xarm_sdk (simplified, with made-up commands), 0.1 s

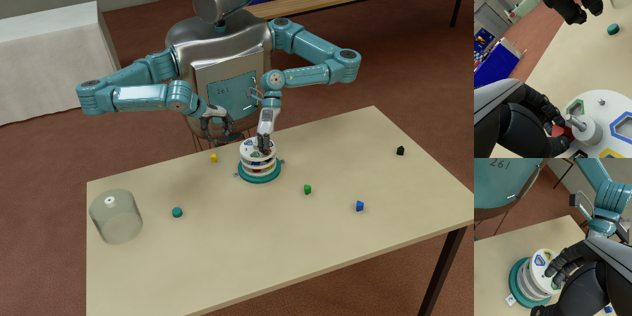R 407 -156 201, 0 0 -100, -19 98 0, 43, tips 15 18 124, 24 75 125, 6 76 125. L 449 -8 118, 2 0 -100, -82 58 -2, 11, tips 15 -33 124, 24 -60 125, 6 -59 125. Base. Camera 1399 -414 941, -74 23 -64, 38 92 -10
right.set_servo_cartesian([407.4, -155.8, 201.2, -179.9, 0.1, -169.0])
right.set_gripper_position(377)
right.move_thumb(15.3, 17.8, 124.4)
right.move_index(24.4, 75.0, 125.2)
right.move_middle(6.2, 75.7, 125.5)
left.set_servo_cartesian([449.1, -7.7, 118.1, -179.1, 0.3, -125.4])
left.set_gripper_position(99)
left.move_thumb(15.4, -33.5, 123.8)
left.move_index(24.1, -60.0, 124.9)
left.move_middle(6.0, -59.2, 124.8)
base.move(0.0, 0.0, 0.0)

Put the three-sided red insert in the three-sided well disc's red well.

right.set_gripper_position(362)
right.move_thumb(15.4, 19.8, 124.4)
right.move_index(24.3, 74.8, 125.1)
right.move_middle(6.2, 74.2, 125.5)
left.set_servo_cartesian([449.3, -7.7, 118.0, -179.0, 0.3, -125.4])
left.set_gripper_position(0)
left.move_thumb(15.4, -39.7, 122.0)
left.move_index(23.2, -56.7, 123.9)
left.move_middle(6.0, -56.8, 124.0)
base.move(0.0, 0.1, 0.0)
